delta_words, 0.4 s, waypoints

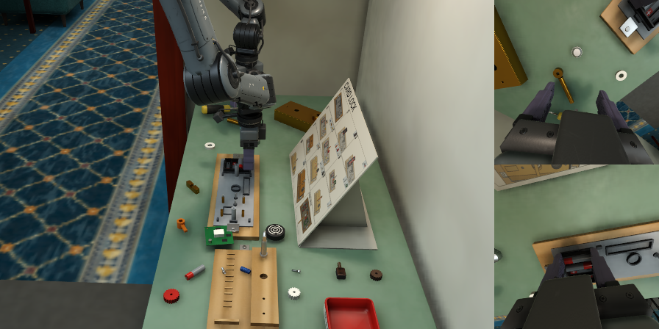R 22 805 1266, 1 100 0, -2 0 -100, 49. L 11 717 1483, 0 100 0, -88 0 -48, 77. Base. Camera 849, 1 54 84, 100 -2 0

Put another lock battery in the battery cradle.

R down 1 tipaway 0 open 15 L left 1 away 1 B500500500
